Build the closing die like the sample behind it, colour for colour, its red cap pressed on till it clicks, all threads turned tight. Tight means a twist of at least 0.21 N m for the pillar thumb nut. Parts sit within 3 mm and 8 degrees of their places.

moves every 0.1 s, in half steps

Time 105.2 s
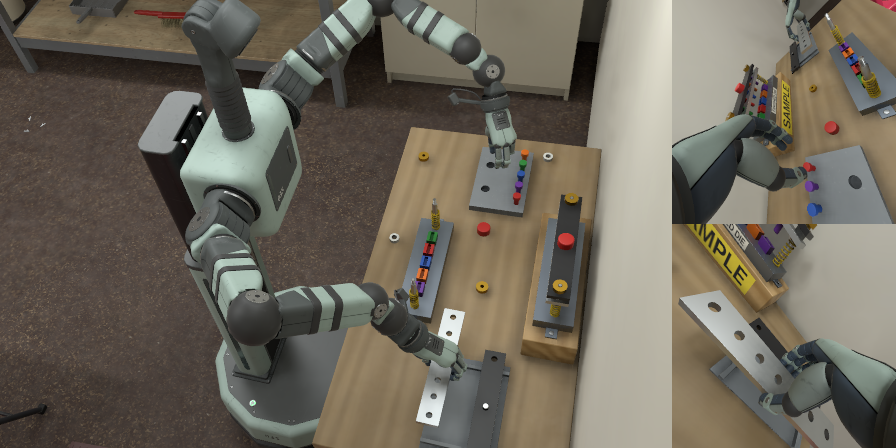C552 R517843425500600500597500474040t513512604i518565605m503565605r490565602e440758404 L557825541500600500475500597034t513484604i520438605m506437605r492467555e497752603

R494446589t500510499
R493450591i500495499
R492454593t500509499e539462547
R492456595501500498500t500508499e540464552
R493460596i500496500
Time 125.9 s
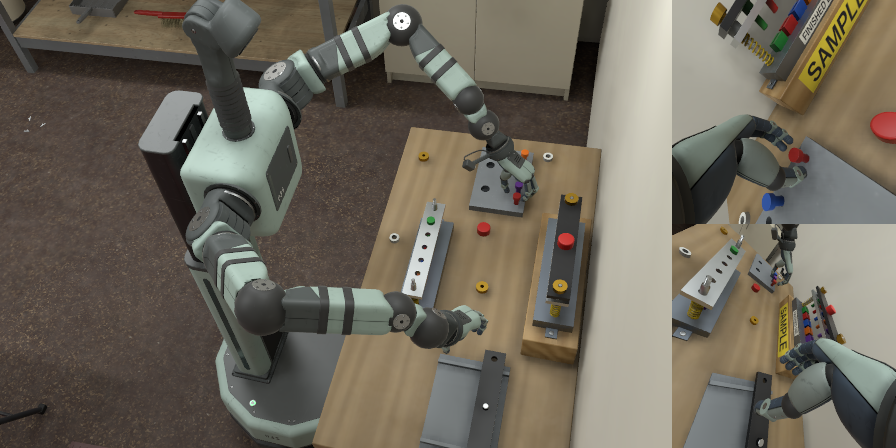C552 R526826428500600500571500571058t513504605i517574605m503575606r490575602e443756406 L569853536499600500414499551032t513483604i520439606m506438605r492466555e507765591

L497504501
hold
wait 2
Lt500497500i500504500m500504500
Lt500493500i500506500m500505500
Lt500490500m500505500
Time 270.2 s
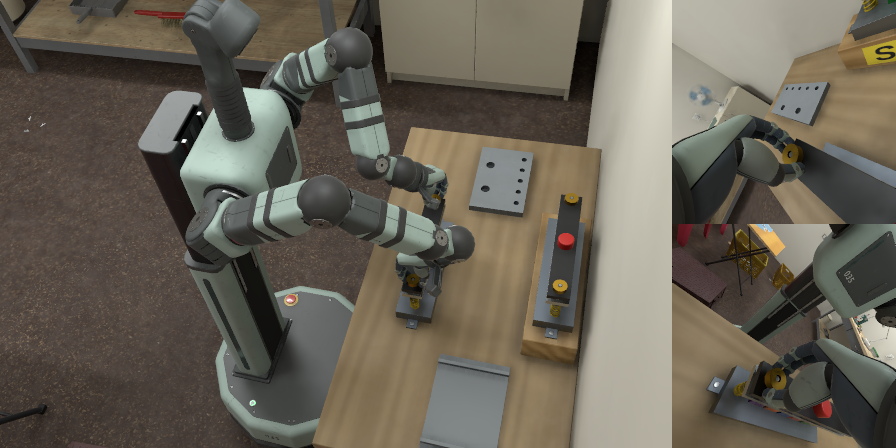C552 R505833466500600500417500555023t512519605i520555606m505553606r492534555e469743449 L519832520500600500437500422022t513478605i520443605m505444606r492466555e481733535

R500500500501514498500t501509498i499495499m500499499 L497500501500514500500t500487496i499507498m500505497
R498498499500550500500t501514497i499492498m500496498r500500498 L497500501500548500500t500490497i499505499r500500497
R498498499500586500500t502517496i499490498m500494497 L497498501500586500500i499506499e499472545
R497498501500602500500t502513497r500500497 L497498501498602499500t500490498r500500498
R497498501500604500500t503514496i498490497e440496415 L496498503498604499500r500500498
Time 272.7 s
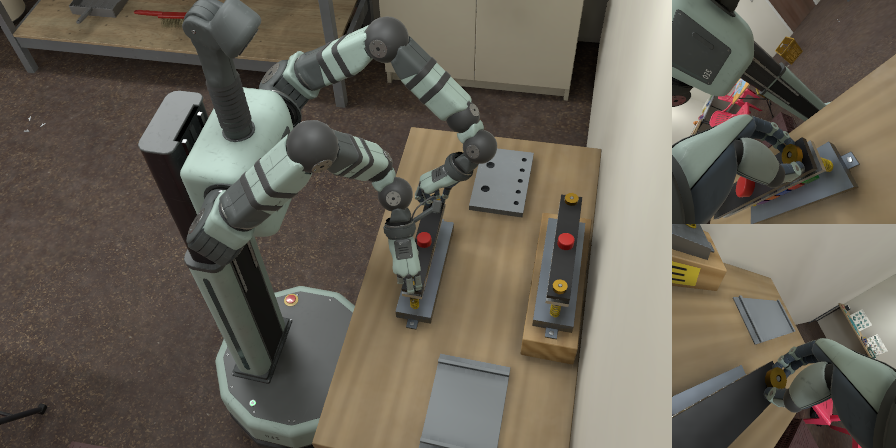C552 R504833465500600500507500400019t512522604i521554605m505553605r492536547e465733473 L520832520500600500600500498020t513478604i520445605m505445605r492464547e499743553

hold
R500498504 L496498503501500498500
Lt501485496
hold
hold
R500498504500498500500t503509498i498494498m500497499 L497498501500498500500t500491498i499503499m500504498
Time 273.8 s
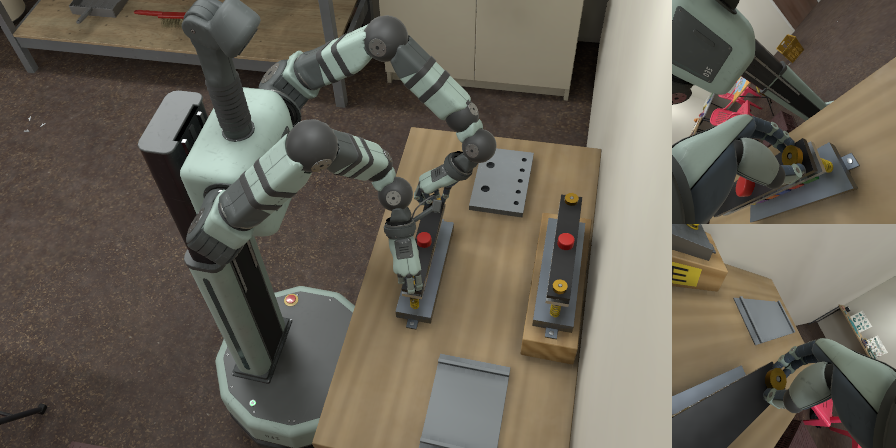C552 R504833465500600500512500401023t511520605i521556606m505555605r492536547e465733474 L519832520500600500600500503024t513480605i520444605m505443605r492464547e499743554

R498498504500446500500t500496500i500504500m500504500 L499498502500448500500t500504500i500496500m500496500
R499498502500412500500t501493500i500508500m500510500r500499503e476474463 L497498501500412500500t500505500i500493500m500492500r500501503
R499498502500398500500t501495500m500510500r500499504 L497498501498396499500i500493500m500492499r500502505
R499498502500396500500t501498500m500506500r500499504 L497498501498396499500i500496500m500496500r500502506e496498608
R500498500501402498500i499501500m500501500r500499505 L498496499500402500500r500501505
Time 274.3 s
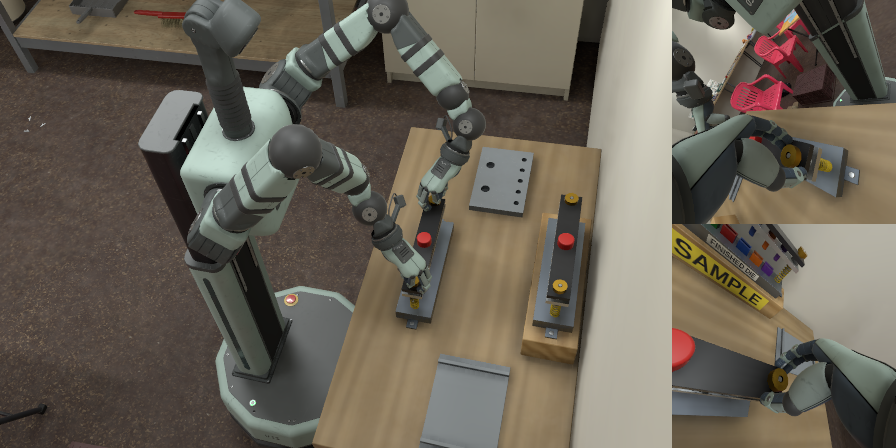C552 R505833466499600500578501437037t512514605i521564606m505565605r492535551e458727462 L520832520500600500570500572036t512485605i520436605m506435605r492466551e499741577

R499498497501408498500 L498498499500408500500m500501500r500500504
R498500495500412500500r500499504 L497498496500412500500
R498500495498414499500 L497498496498414499500
R499500497498414499500e458536390 L498498499498414499500
R498500499500408500500e462536413 L499498502500408500500
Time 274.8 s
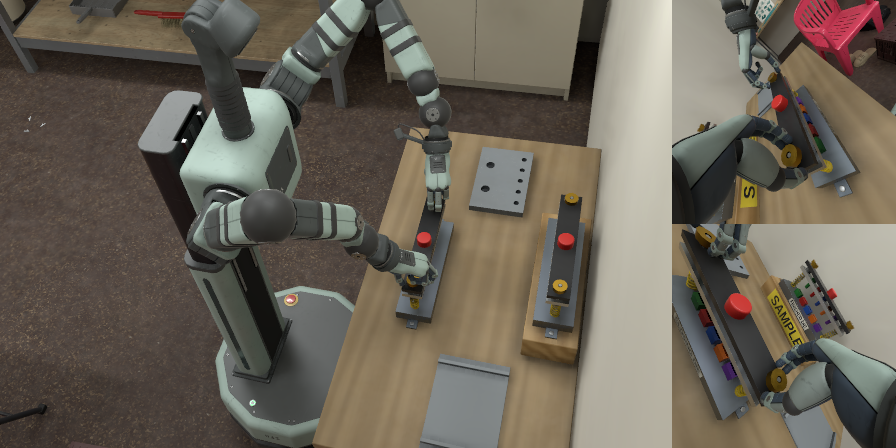C552 R505833466499600500599501516037t512515605i520564606m505564605r492534556e447731430 L519832520500600500492500600036t512485605i520436605m505436605r492466555e494739593

R497498501500402500500 L499498502500404500500
R499498502500402500500 L498498499500406500500
R499500502500408500500 L498500499498408499500
R499500502501412498500 L498500499498412499500
R497500501501414498500 L498498499500414500500
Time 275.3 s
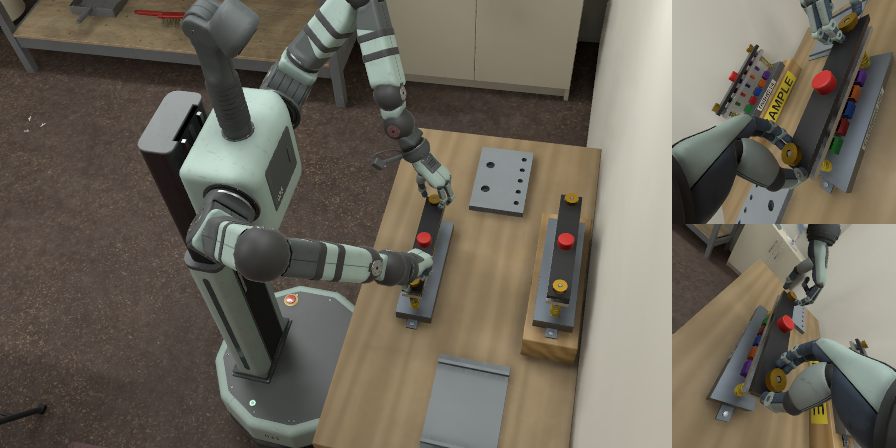C552 R505833466500600500550500586037t512515605i520564606m505564605r492534556e446739420 L519832520500600500418500558036t512485605i520436605m505436605r492466555e488729577

R496498503500412500500 L496498498499414502500
R496498503500410500500 L496500498497410501500
R496498503500406500500 L500500500498404499500
R497500505500400500500 L499500502500398500500
R497500505500396500500 L499500502500394500500
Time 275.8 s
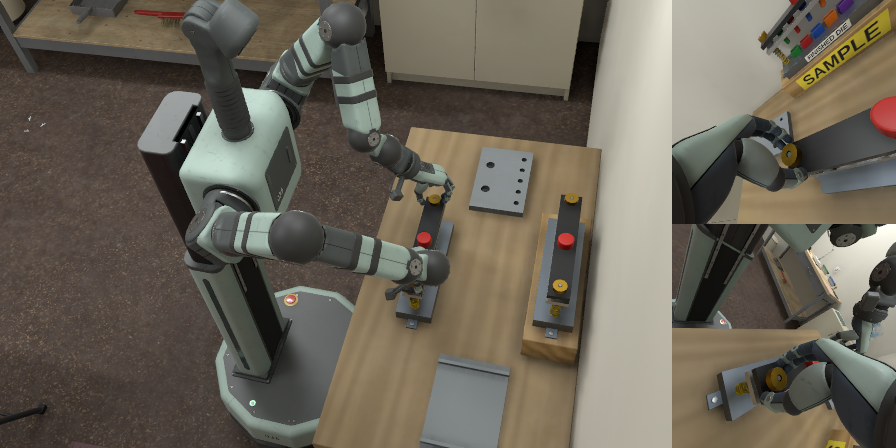C552 R505833466501600500464500593037t512515605i520564606m505564605r492534556e461742432 L519832520500600500404500473036t512485605i520436605m505436605r492466555e478727543

R497500505498396499500 L501500503498394499500e510540442
R497498505498400499500 L499498502498400499500e535550467
R497498505500434500500 L496500503500436500500
R496498503 L495500504500476500500
L496498503500496500500
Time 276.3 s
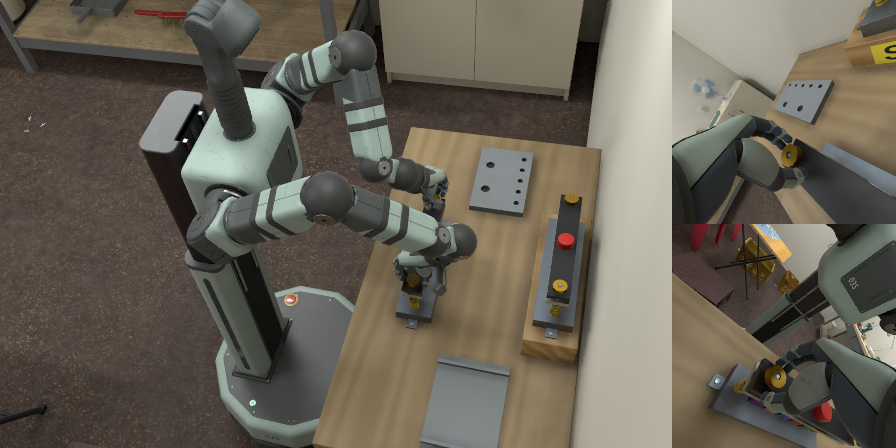C552 R505833467500600500413500549037t512515605i520564606m505564605r492534556e470743451 L520832520500600500444500417036t512485605i520436605m505436605r492466555e482735534

hold
R497498501500500500500
hold
hold
hold
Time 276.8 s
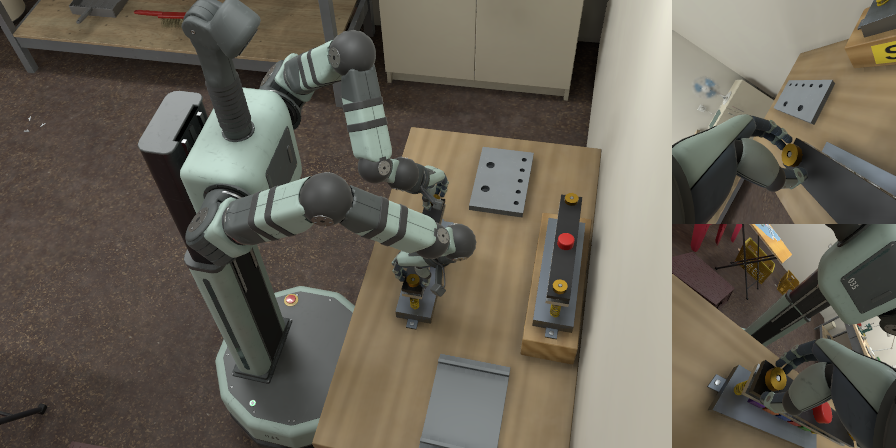C552 R505833466500600500413500549037t512515605i520564606m505564605r492534556e470743451 L519832520500600500444500417036t512485605i520436605m505436605r492466555e482735535

R497498501500502500500t500502500i500497500m500498500 L496498503500502500500t500498500i500501500m500501500
R497498501500504500500t500505500i500494500m500495500 L497498501500504500500t500495500i500505500m500505500
R497500501498506499500t500505500i500493500 L497498501500504500500t500495500
R499500502t500505500i500493500m500495500 L499500502500504500500t500495500i500505500m500505500
R499498502500504500500t500505500i500493500m500495500 L498500504500506500500t500495500i500505500m500505500
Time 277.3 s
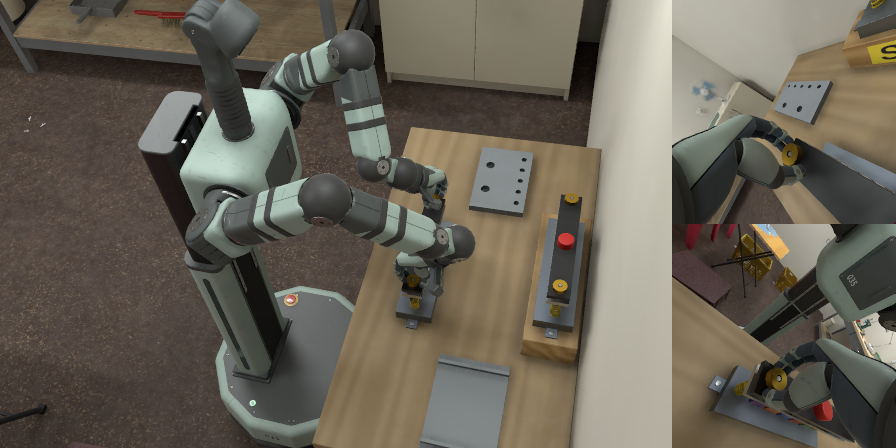C552 R505833466501600500414501551026t512519605i520557606m505559605r492534556e470743450 L519832520500600500441500419027t513481605i520441605m505441605r492466555e482734535

R499498502500506500500t500504500i500493499m500495500 Lt500496500i500505500m500505500
R499500502500506500500t500502500i500498499m500495500 L497498501500504500500t500495500i499500500m500505500
R497500501500504500500t500499500m500495500 L497500501500506500500t500498499i499502499m500501499
R497500501500506500500m500495500 L497500501500506500500t500493498i499505499m500503499r500500499
R499498502500514500500t501505499i499496499m500499499 L497500501500514500500t500490497i499507498m500504498r500500497
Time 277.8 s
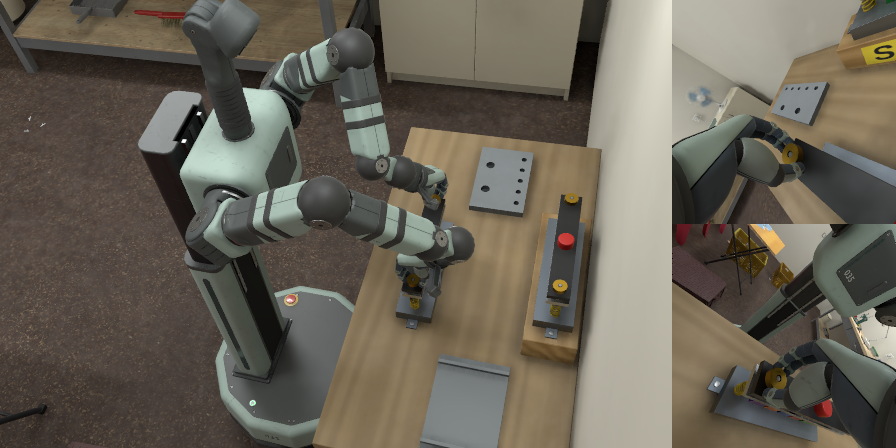C552 R505833466500600500417500556022t512520605i520556606m505553606r492534556e469743448 L519832520500600500437500422022t513478604i520442605m505443605r492466555e482734535

R500498500500550500500t501512497i499494498m500498498r500500498 L497500501500550500500
R498500499500588500500t502516496i499492498m500496497 L497498501500586500500m500505499
R496498498500602500500i499491498m500494498r500500497e446498404 L496498500500602500500m500505499r500500498e507470565
R497498501500604500500m500494498 L496498500498604499500t500490498i500506499r500500498
R497498501500598500500t504515496r500500498 L497498501498598499500t500489497i500508498m500506497r500500498
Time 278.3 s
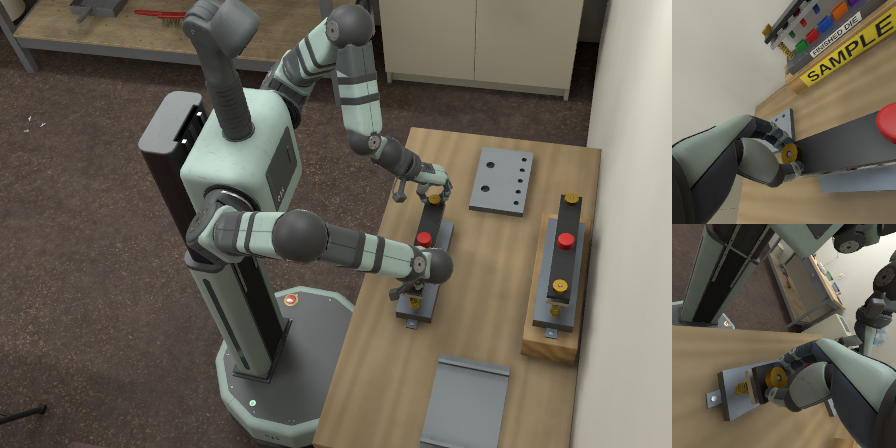C552 R505833466500600500478500598019t511522604i521555606m505553605r492534553e458742429 L519832520500600500401500487021t513477604i520443605m505443606r492466551e482727549

R496498500500592500500i498491497m500494497r500500498 L496498503500592500500t500488497i499508498m499508497r500500498
R496498500500586500500r500500498 L496498503500588500500r500500498
R496498503499584502500 L496498503500584500500r500499498
R496498503499586502500t505515496r500500498 L498498504500584500500e523536620
R495498502498590499500 L498496504500590500500r500499499e508526585
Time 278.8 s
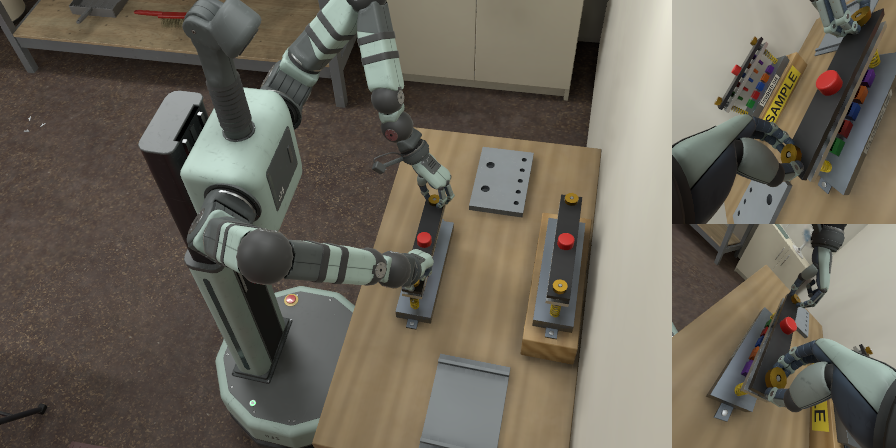C552 R505833466499600500559501581019t511522604i520554605m505553605r492534550e445739420 L519833520499600500424499564020t513476604i520444605m504443605r492465548e490731581

R495498502498592499500 L499496502501596498500
R495498502500590500500r500501498 L499496502499594497500
R496498503500588500500e526472554 L499496502498592499500r500499499
R495496504498586499500 L499498502500588500500
R495496504498586499500e549468606 L497496501501586498500t499492498i500505499m501505498
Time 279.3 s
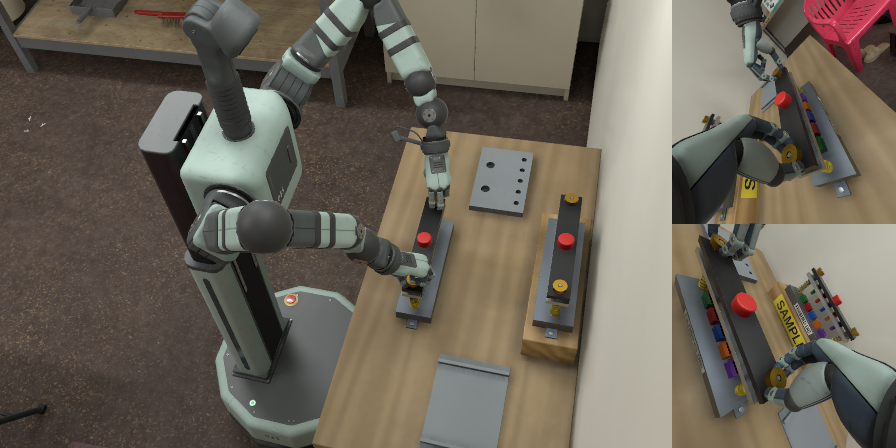C552 R505833465499600500600501508019t511522604i520555605m505553605r492535548e448730432 L519832520499600500500500600020t513477604i520444605m504444605r492464547e494738590

R497498505500586500500t505515496r500501499 L497496501501586498500
R499498506500588500500 L497498501500590500500
R499498506500594500500 L497498501500594500500t498491498
R499498506500600500500 L497498501500600500500
R497498505500604500500 L496498500500604500500
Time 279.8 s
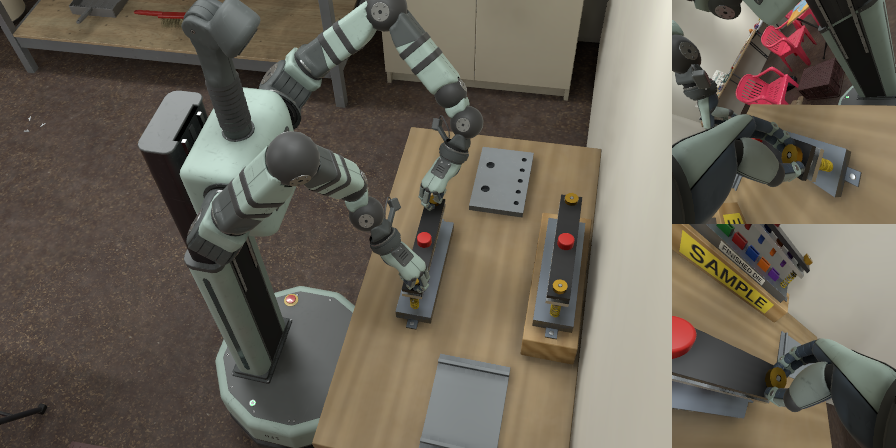C552 R504833465499600501570501429019t511522604i520555605m505553605r492536547e459728463 L520832520500600500577500563020t513477605i521445605m505444605r492464547e500741573

R498498504500606500500 L496498500502606501500
R498498504499604502500e541542542 L496498500503602499500
R498498504499572502500 L496498500500568500500
Rt506516496i499491498 L496498500500526500500t500489497
R500498504500506500500 Lt500487496i499504499m500506498
